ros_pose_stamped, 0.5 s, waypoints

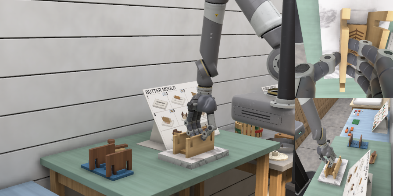R 437 43 105, 7 2 -100, 98 20 7, 6, tips 0 -16 175, 30 13 178, 0 13 178, -30 13 177. Base. Camera -771 1083 533, 83 -53 -17, -54 -84 0
pose: {position: {x: 0.4370, y: 0.0434, z: 0.1052}, orientation: {x: 0.633, y: 0.773, z: 0.031, w: 0.021}}
gripper: {position: 0.0056}
thumb: {thumb_x: 0.0000, thumb_y: -0.0158, thumb_z: 0.1748}
index: {index_x: 0.0303, index_y: 0.0129, index_z: 0.1778}
middle: {middle_x: 0.0000, middle_y: 0.0131, middle_z: 0.1776}
ring: {ring_x: -0.0303, ring_y: 0.0133, ring_z: 0.1774}
base: {forward: 0.0000, left: 0.0000, turn_left: 0.000}

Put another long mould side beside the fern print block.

pose: {position: {x: 0.4371, y: 0.0436, z: 0.1050}, orientation: {x: 0.633, y: 0.773, z: 0.031, w: 0.020}}
gripper: {position: 0.0150}
thumb: {thumb_x: 0.0000, thumb_y: -0.0203, thumb_z: 0.1750}
index: {index_x: 0.0303, index_y: 0.0178, index_z: 0.1782}
middle: {middle_x: 0.0000, middle_y: 0.0180, middle_z: 0.1780}
ring: {ring_x: -0.0303, ring_y: 0.0176, ring_z: 0.1777}
base: {forward: -0.0001, left: 0.0000, turn_left: 0.000}
